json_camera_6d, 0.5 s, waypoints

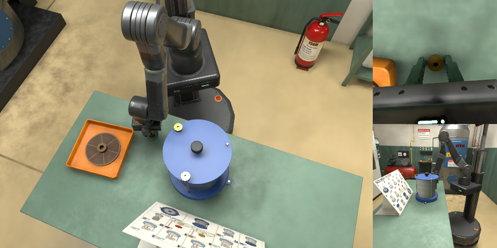R -150 41 1289, 7 45 89, 100 -1 -7, 37. Base. Camera 1170, -6 -45 -89
{"arm": {"position": [-0.150, 0.041, 1.289], "rotation": [0.024, -0.894, 0.448, 0.998, -0.008, -0.069], "gripper": 0.037}, "base": [0.000, 0.000, 0.000]}

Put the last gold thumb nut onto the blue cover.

{"arm": {"position": [-0.152, 0.029, 1.264], "rotation": [-0.037, -0.892, 0.450, 0.997, -0.063, -0.042], "gripper": 0.014}, "base": [0.000, 0.000, 0.000]}
